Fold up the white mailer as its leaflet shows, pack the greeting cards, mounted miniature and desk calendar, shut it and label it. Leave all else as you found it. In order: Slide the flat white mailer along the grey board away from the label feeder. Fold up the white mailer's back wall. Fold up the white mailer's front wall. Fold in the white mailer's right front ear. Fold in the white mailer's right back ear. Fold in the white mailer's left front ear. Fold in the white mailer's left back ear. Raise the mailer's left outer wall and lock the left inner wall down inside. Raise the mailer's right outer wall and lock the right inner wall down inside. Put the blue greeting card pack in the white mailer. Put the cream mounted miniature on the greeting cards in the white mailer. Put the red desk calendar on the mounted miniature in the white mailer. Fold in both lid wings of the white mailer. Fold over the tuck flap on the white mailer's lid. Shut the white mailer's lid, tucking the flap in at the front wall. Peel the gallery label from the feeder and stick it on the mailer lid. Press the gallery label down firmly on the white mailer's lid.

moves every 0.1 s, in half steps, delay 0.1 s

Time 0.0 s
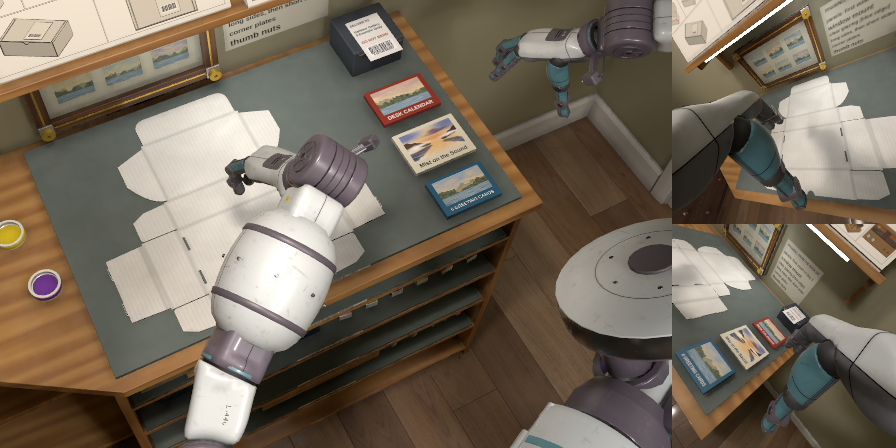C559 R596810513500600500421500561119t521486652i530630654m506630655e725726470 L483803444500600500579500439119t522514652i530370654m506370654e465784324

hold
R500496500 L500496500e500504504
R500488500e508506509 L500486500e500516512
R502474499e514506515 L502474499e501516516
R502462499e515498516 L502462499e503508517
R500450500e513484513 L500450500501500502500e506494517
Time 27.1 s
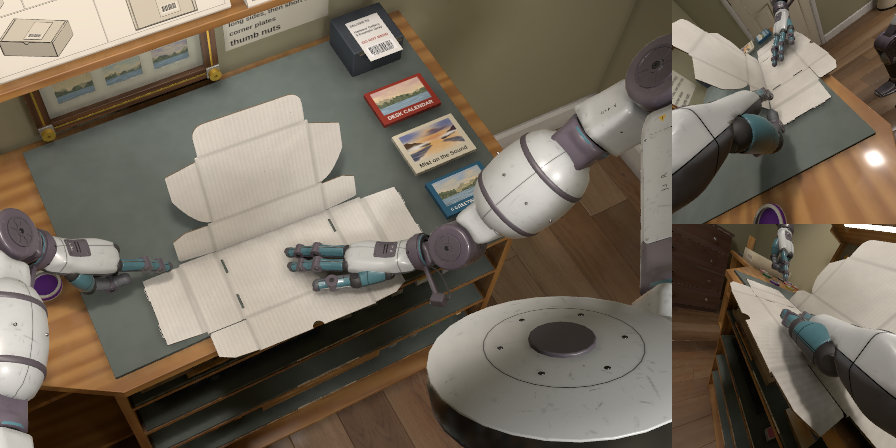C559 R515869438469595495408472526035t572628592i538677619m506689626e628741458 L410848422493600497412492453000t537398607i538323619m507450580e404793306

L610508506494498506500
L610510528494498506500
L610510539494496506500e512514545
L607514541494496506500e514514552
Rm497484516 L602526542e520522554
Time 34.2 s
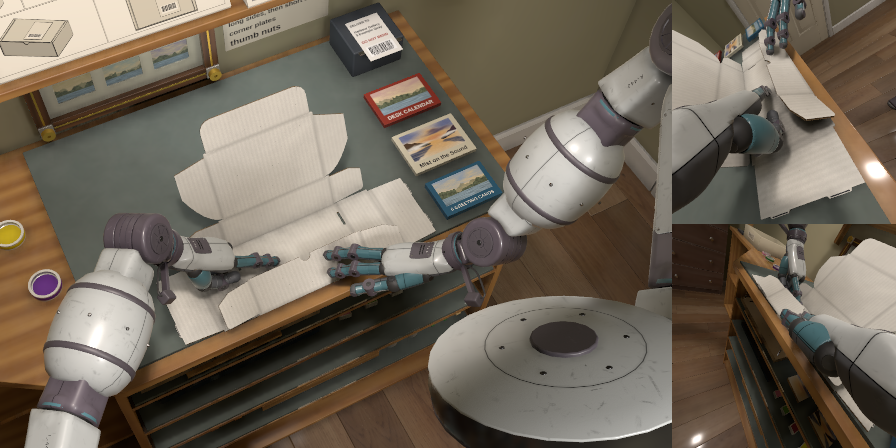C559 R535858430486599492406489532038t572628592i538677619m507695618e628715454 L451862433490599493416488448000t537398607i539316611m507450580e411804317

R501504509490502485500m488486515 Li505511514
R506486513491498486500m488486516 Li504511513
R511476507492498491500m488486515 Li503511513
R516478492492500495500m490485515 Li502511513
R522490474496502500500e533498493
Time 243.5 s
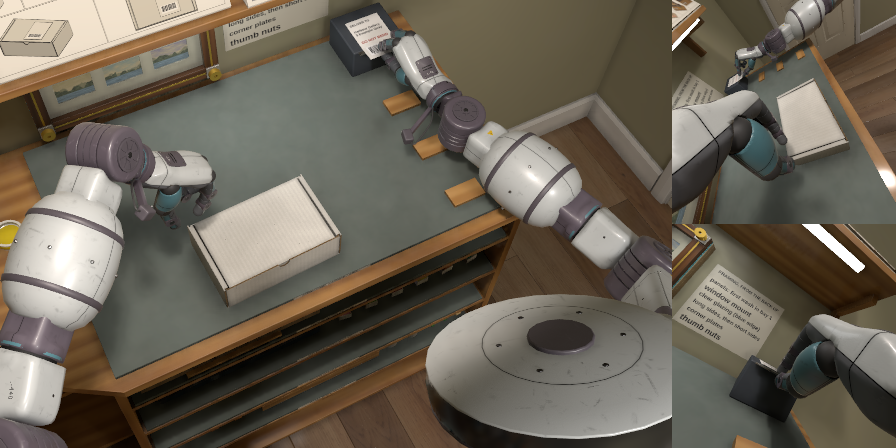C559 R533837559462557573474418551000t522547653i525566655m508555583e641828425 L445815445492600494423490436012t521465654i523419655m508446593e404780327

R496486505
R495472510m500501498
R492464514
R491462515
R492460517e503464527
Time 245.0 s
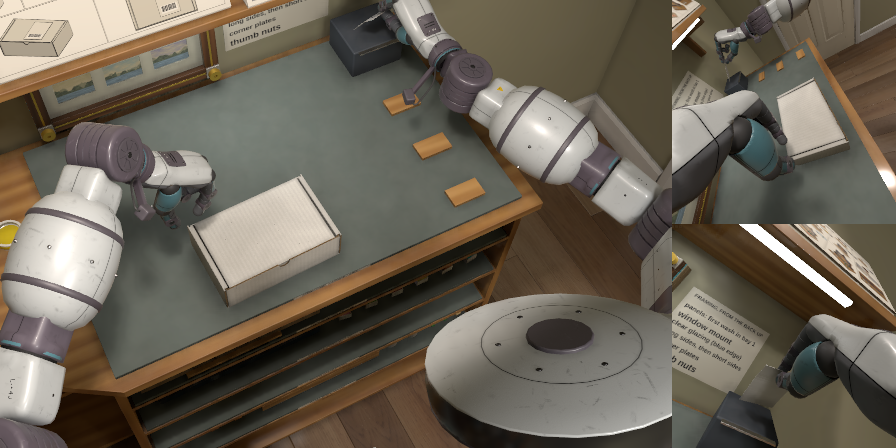C559 R533811560462557572473418551000t522549652i526564655m508556579e651808436 L445815446492600494423490436012t521465654i523419655m508446593e404780327

R531494440e558494475
R516498469500500500500e529498486
R503500493e507498496
hold
hold
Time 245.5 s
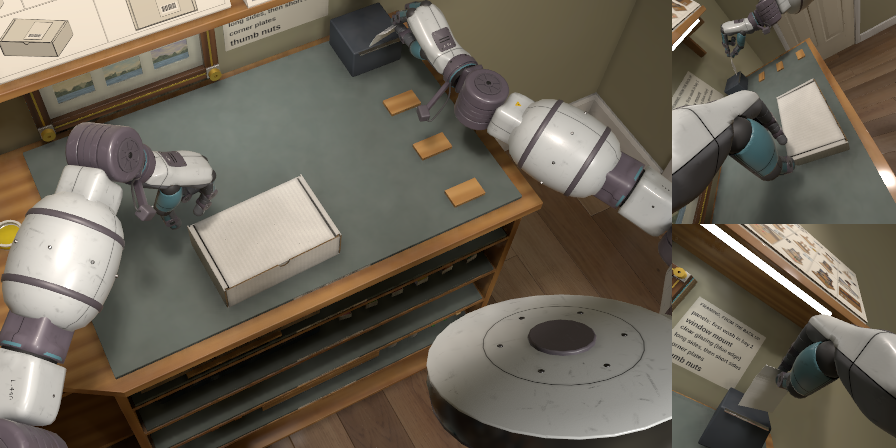C559 R537810552462558572473418551000t522549652i526564655m508556579e659808433 L445815445492600494423490436012t521465654i523419655m508446593e404780327

hold
hold
R502500499
hold
hold
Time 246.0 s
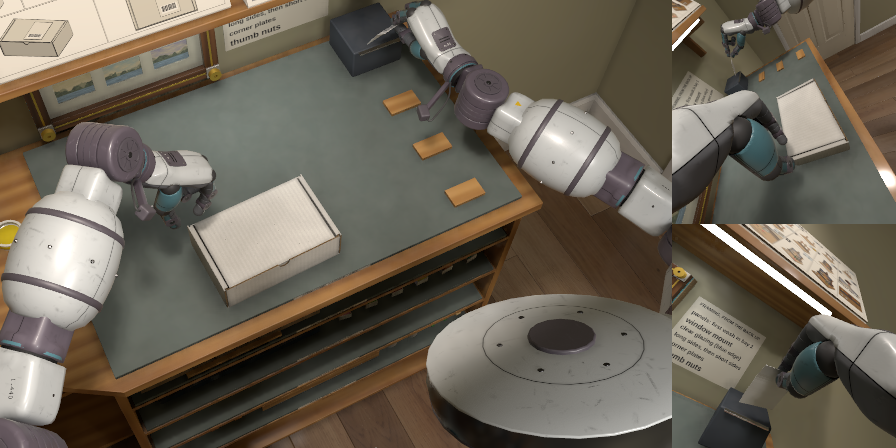C559 R538810552462558572473418551000t522549652i526564655m508556579e659808432 L445815445492600494423490436012t521465654i523419655m508446593e404780327

hold
R477502460498502501500
R454502420499504503500e495522489
R436502396499504503500e489532486
R437500398499504503500e483532487
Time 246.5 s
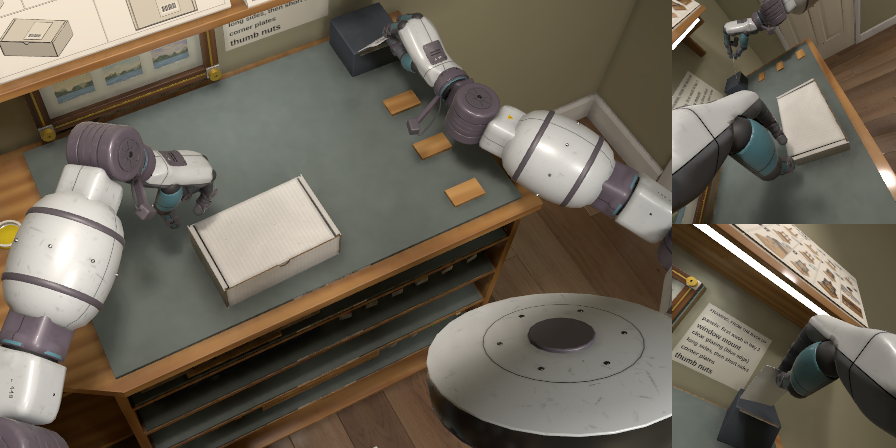C559 R530810539463557573476418552000t522549652i526564655m508556579e658811431 L445815445492599494423490436012t521465654i523419655m508446593e404780327

R439502399498504504500e476536489
R440502401498504504500e469538489
R440504401499504503500t502507498e464540488
R439502399499504503500e456540487
R439502399498504501500e451544486
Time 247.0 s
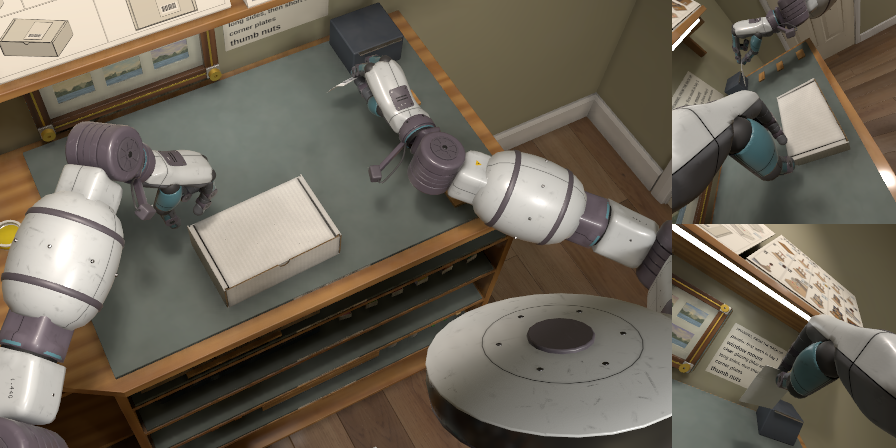C559 R516811516463557573479418554000t522549652i526564655m508556579e652819428 L445815446492600494423490436012t521465654i523419655m508446593e404780327

R440502401497504502500e445546485
R440502401498504504500e442546483
R439502399499504503500e436546481 L501500502
R439502399499504503500e431546480 L509504506
R439504399498504504500e427546475 L515508509500498500500
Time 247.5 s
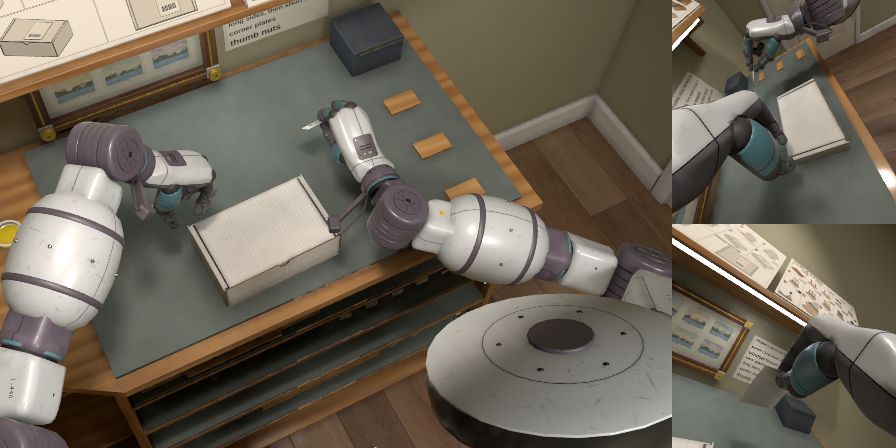C559 R499811488465558574484419556000t522549652i526564655m508556579e635833423 L445815446492600494423490436012t521465654i523419655m508446593e405780328

R440504401498504504500e424546473 L513508509
R440502401499504503500e419544469
R440502401498504501500e416542465
R440502401499504503500e417538463
R445508409499504503500e424534463
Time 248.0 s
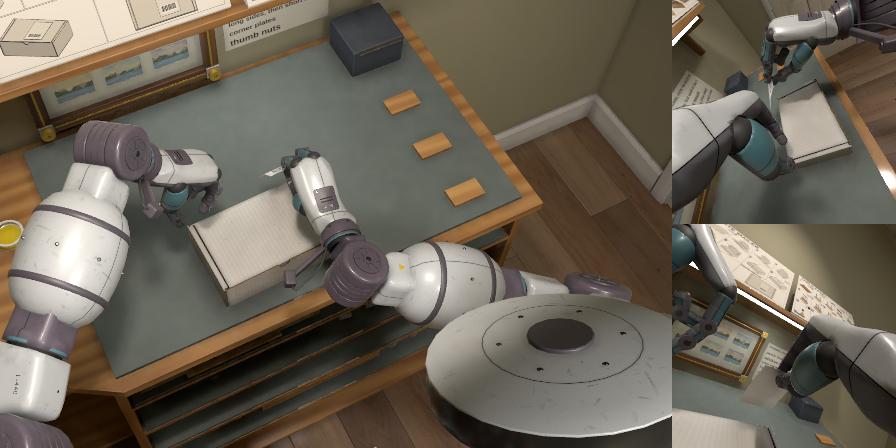C559 R484812463466558574488419557000t522549652i526564655m508556579e615844415 L447816447492599494424490436012t521465654i523419655m508446593e405781329

R455516425e439530463
R470522453498502501500e465522470
R487532475e489514479
R498536489e508510486
R505536490e514510489
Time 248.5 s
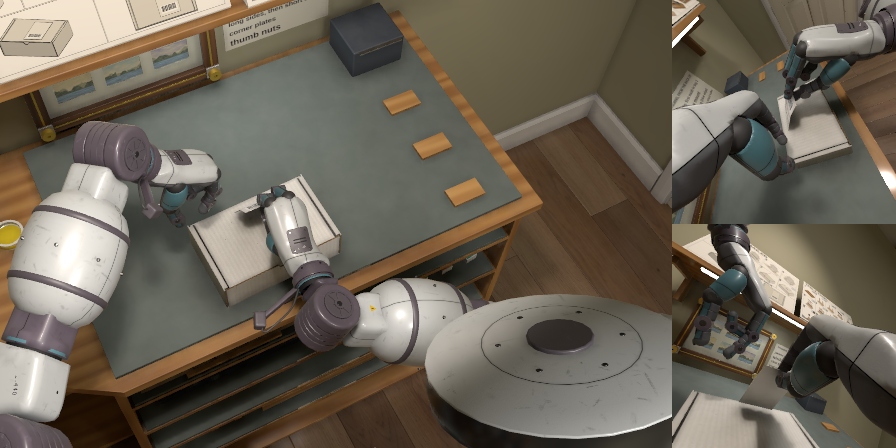C559 R477817451467558574490419558000t522549652i526564655m508556579e606848408 L447816447492600494424490436012t521465654i523419655m508446593e405781329

R508532486e518510487
R510530482e518510484
R510530482e518508484
R512534481e518510484
R511532484e516510485
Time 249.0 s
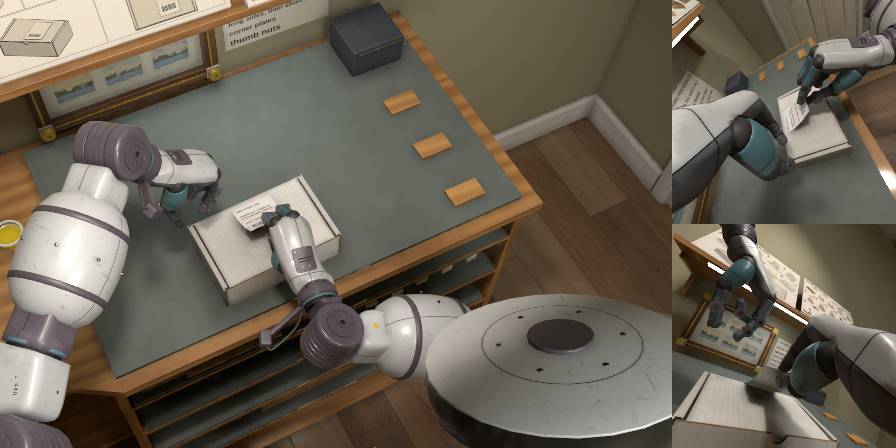C559 R480826447466558574490419558000t522549652i526564655m508556579e611851404 L447816447492600494424490436012t521465654i523419655m508446593e405781329

R509532485497500499500e515508486
R505530490496500498500
R505526492493500497500 L507502503
R502516496 L532516520
L561530540
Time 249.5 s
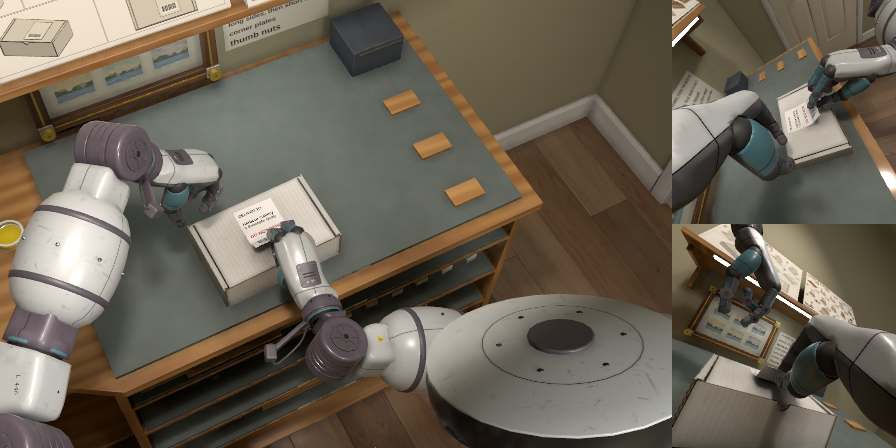C559 R481833444467561572489421561000t522549652i526564655m508556579e614853401 L449817448492600494424490436012t521465654i523419655m508446593e406782331

R500502500 L574544550
L572548549
L556554536e525522539
L538556523
L521550510
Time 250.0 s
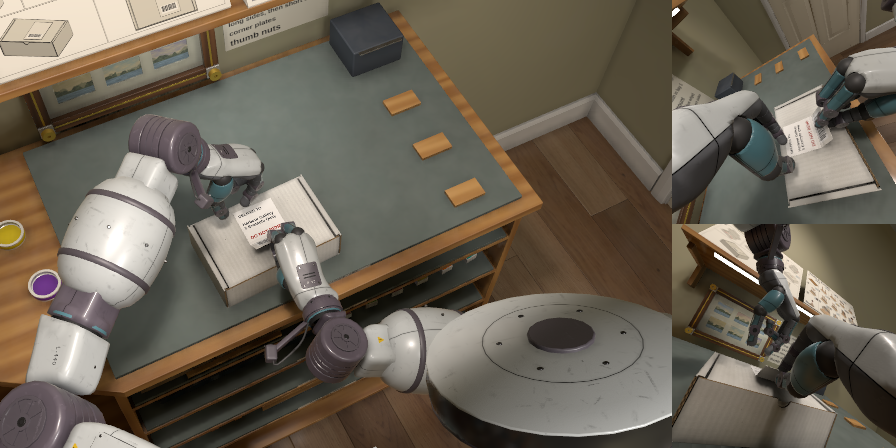C559 R482833444467561572489422561000t522549652i526564655m508556579e614853401 L464828458492599493424489436012t521465654i523419655m508446593e412787341

Rt503508498 L509540504
L501522502
L500510500
hold
hold
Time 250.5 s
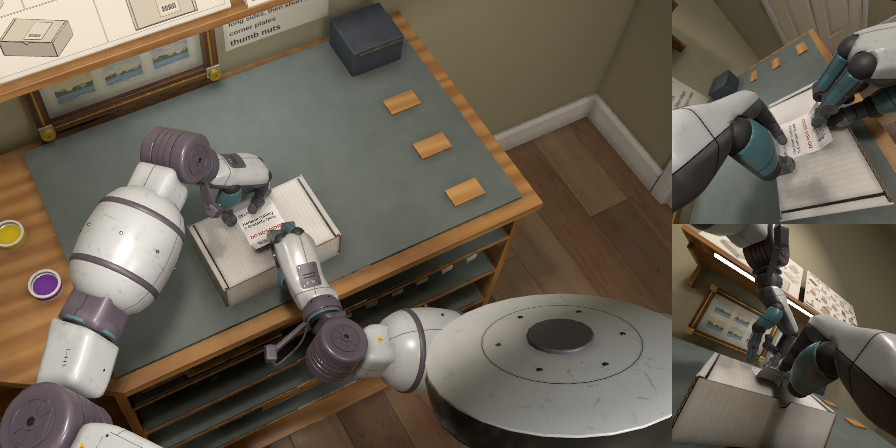C559 R481833444467561572489421561000t522549652i526564655m508556579e614853401 L466835459492599494424490436012t521465654i523419655m508446593e414791342

hold
hold
hold
R498500501
hold
hold
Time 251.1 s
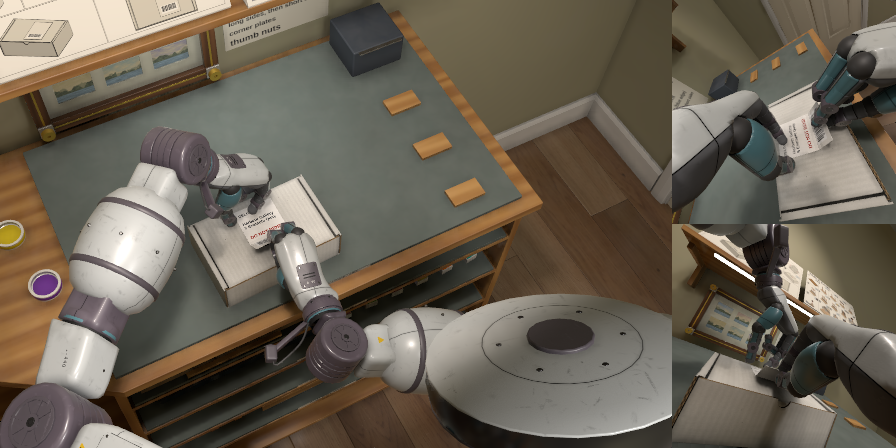C559 R481833444467561572489421561000t522549652i526564655m508556579e614853401 L466835459492599494424490436012t521465654i523419655m508446593e414791342

hold
hold
L499504498
L499508498
L499510498
L501512497
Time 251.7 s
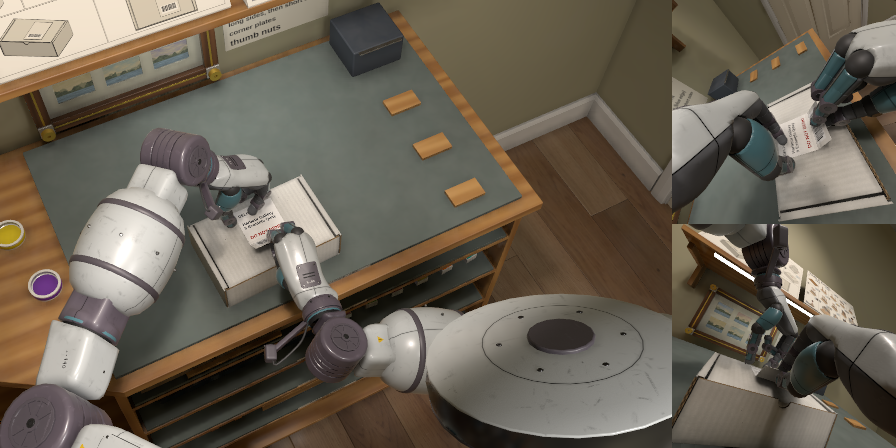C559 R481833444467561572489422561000t522549652i526564655m508556579e614853401 L466836459492600494424490436012t521465654i523419655m508446593e414791342

L505510490
L508510483
L510510479
L510510479i500498501
L512508478
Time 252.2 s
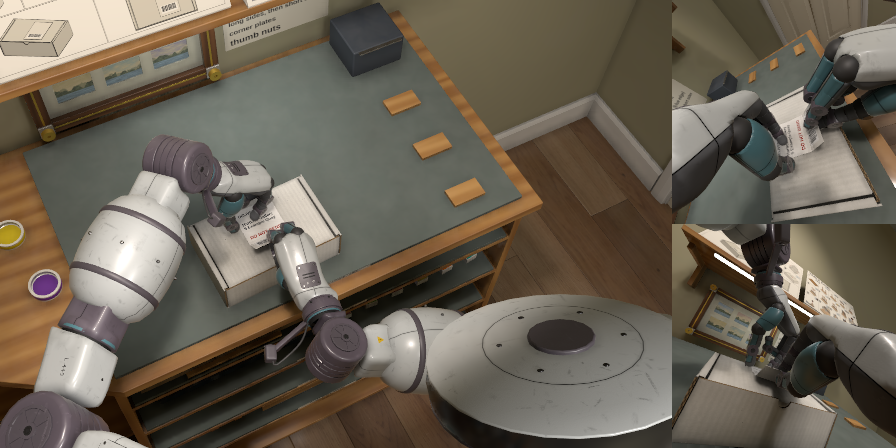C559 R481833444467561572489421561000t522549652i526564655m508556579e614853401 L468836456493600495424491435012t521465654i523420654m508446593e413792340

L511508484
hold
L502510496i500498500
hold
hold
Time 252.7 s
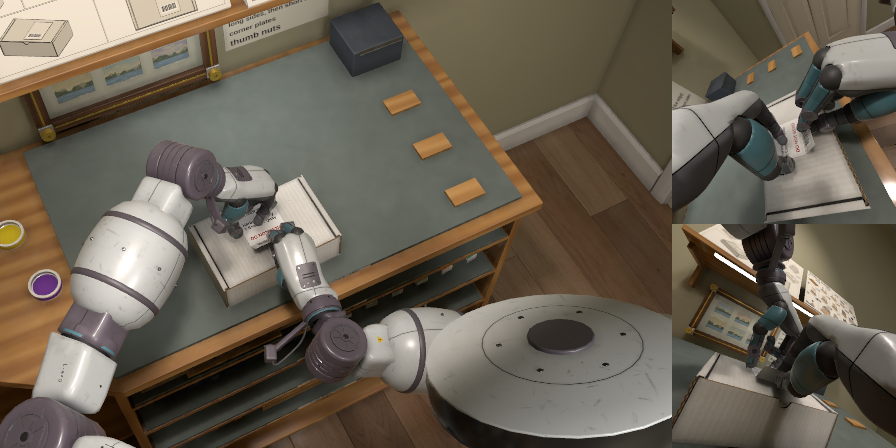C559 R481833444467561572489422561000t522549652i526564655m508556579e614853401 L469836454493600495424491435012t521465654i523420655m508446593e412792337

R500498500t502504499i501495498
R498496501t500501500i500499500
R499496503t500499500i500501500
hold
R501498502t500499500i499502500 Li499497501
R501496502i499507501
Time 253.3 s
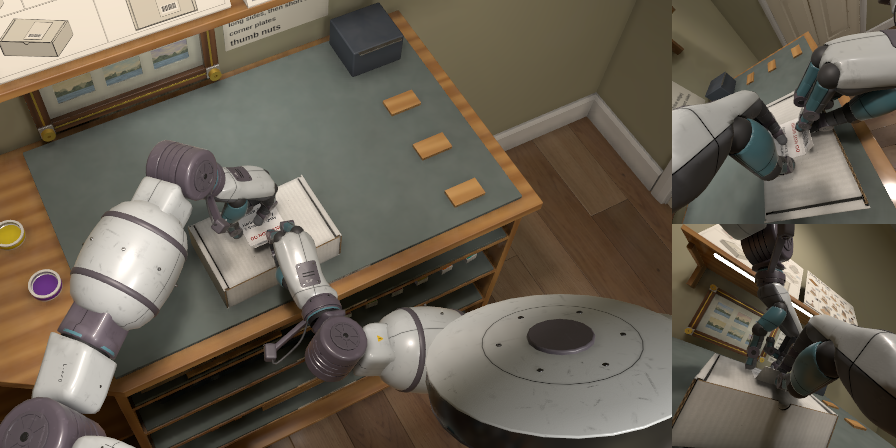C559 R481833444467561572489422561000t522545653i526563655m508556579e613853401 L469836454493600495424491435012t521465654i523419655m508446593e412792337

R502494496t500497499i499510500m500500501
R505492490t500492499i498519499m500499506
R508490483t500488499i498516499m500500507
R509486480t499491499i498510500m500500506
R509486480t499494499i499502501m500501505e503500501
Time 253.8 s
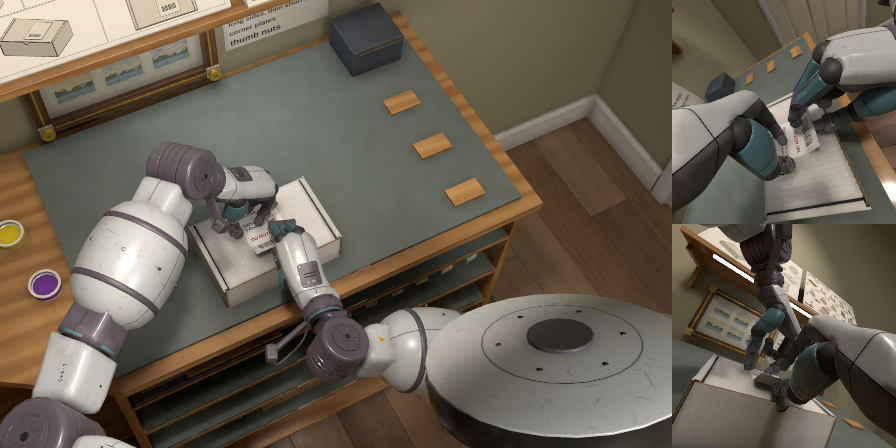C559 R482832443467561572489421561012t522534653i524578654m508555584e614854400 L470836453493600494424491436012t521465654i523421655m508446593e412792337

R507488481t499499499m500500503
R506492487m500500503 Li499495501
Rt499504499m500500503 Li499494501
Rt499506500
R501496494t499507500m500500502
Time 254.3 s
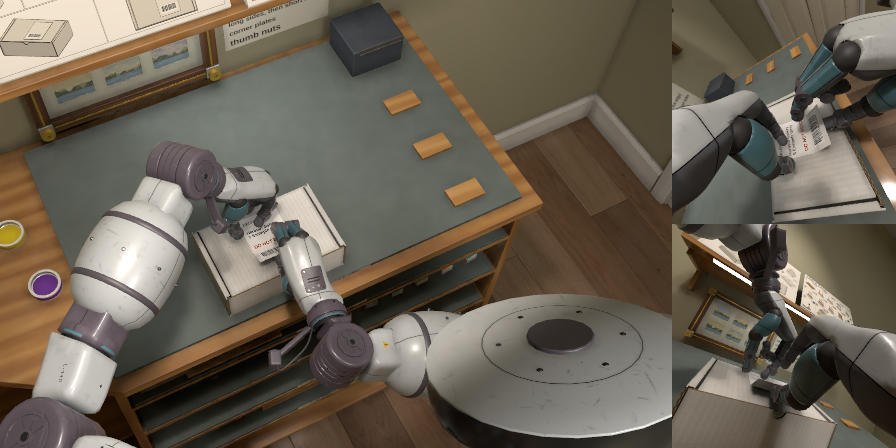C559 R483830440467560573489421561020t522527653i523581655m508555590e614854400 L470836453493600494424491436012t521465654i523421655m508446593e412792338

Rt499507500m500499502 Li499493501
Rt499506499
Rt499506499 L498510501
L498512501i498493501
Rt499505499 L498514501
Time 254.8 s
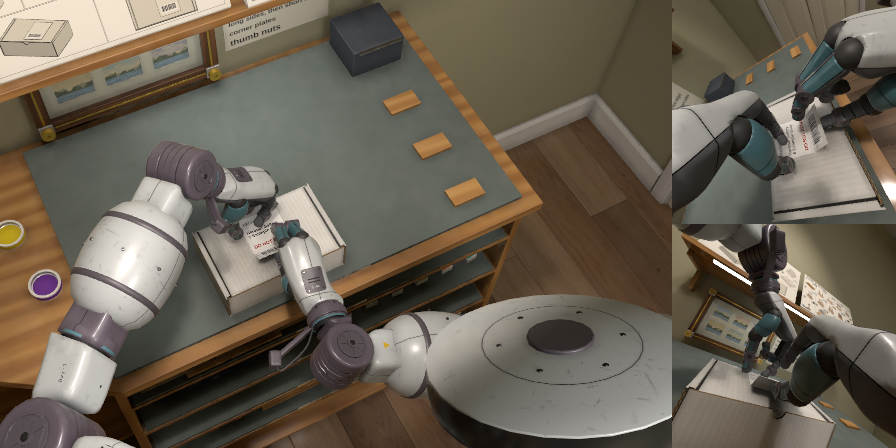C559 R483830440467560573489421561015t522532653i523581655m508554593e614854400 L469836453493600494424491436012t521465654i524420654m508446593e412792338

hold
R502496496 Li498492502
R503492493
R504488491
R505486490 Li498491502
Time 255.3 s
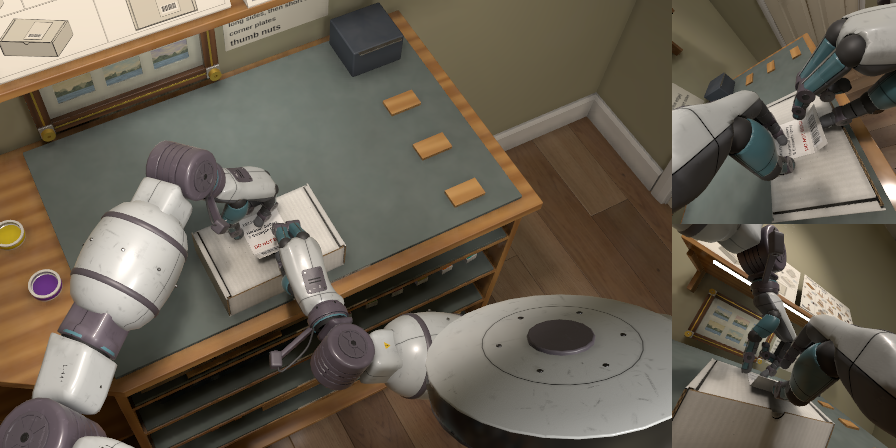C559 R484829440467561573489421561015t521532654i523581655m508554593e614854400 L470836453493600494424491436012t521465654i523421654m508446593e412792337

R506486487t499506498
R506488487t500502500 L498516501i498490502
R502496496t501499501
hold
hold
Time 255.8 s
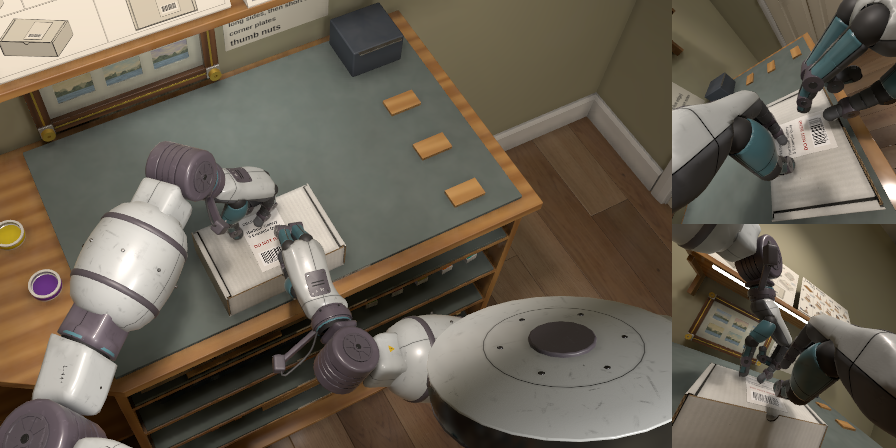C559 R485826437467561572489421561012t521535653i523581655m508554593e614854399 L469836453493600495424491436012t521465654i523420655m508446593e412792337

Li498490502
hold
Li498489502
R498502504 Li498489501
hold
R499502506 Li498488501
hold
R499502503
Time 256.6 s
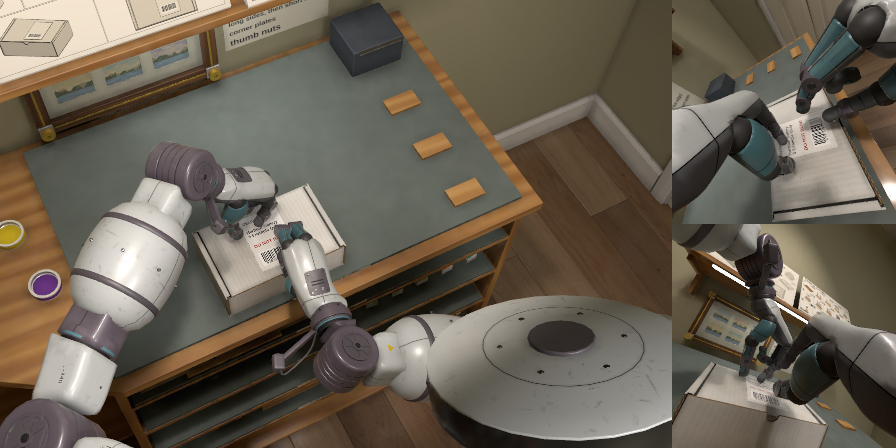C559 R485827437467561572489421561012t521535653i523581655m508554593e614854399 L469836453493600495424491436012t521465654i523420654m508446593e412792337

hold
R512508500502496496500t500498500i500503500 L499514503
R532518499504486491500t500494500i499506500e565480520 L498512501
R552528500503480486500t500493500i499507500e599470529
R560528502503480486500e608464529 L499510503i498489502
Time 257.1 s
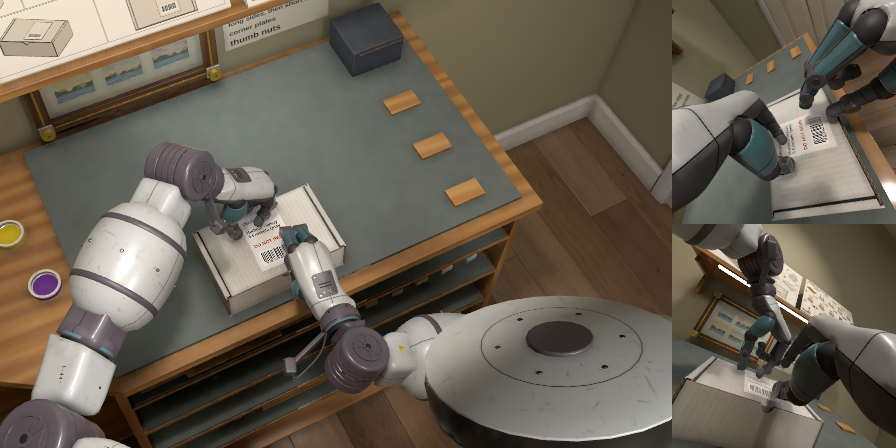C559 R490829437465561571480421558019t521530653i523586655m509554593e625851403 L469836453493600494424491436013t521465654i523418655m508446593e412792337

R558532506502484489500e599466518
R551532513503490493500e585468510 L499510503
R545534519501494497500e571474504 Li498491502
R543534523e561480499 Li498492502
R534534521e547484496
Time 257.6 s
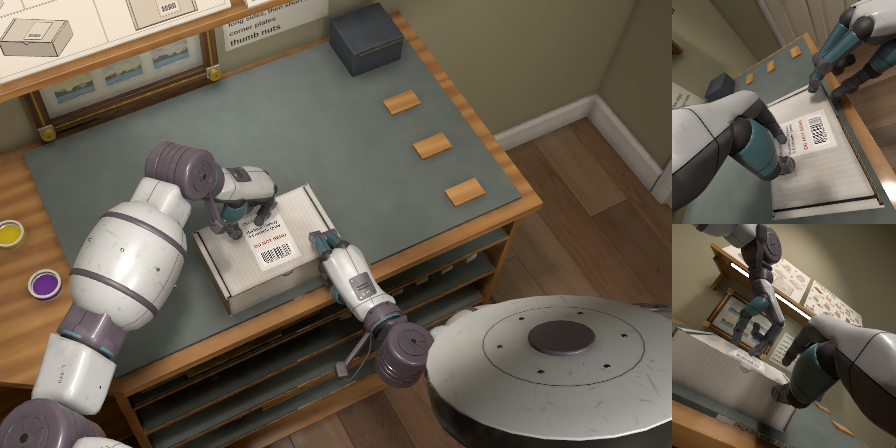C559 R502836439462562569471421554022t521528653i522588655m509554593e643845405 L469836453493600494424491436014t521465654i523417656m508446593e412792337

R522532517e530490495 L499512503i498493501
R511532510e516496495
R504530507
R499524506 Li498493500
R495520508 Li499494500
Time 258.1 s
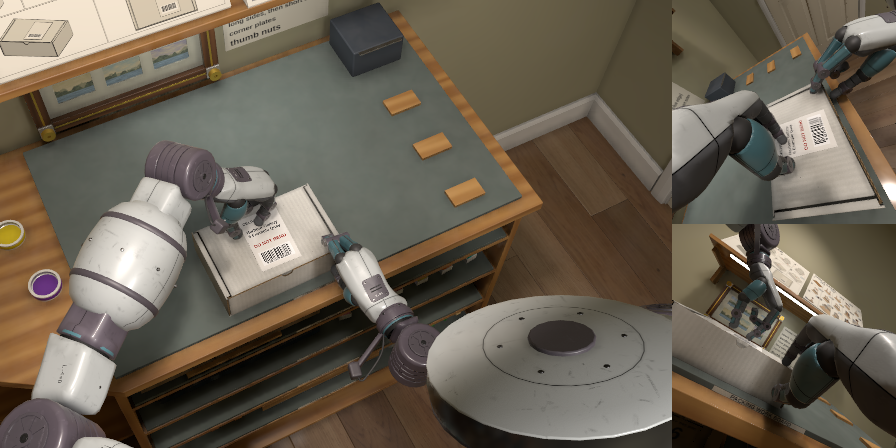C559 R507844442462562569471421554022t521528653i522588655m509554593e650842404 L469836453493600494424491436013t521465654i523417656m508446593e412792337

R495518508
Li499495500
Li499496500
Ri500497499
Ri500496499 Li499497501
L502510496i499497501
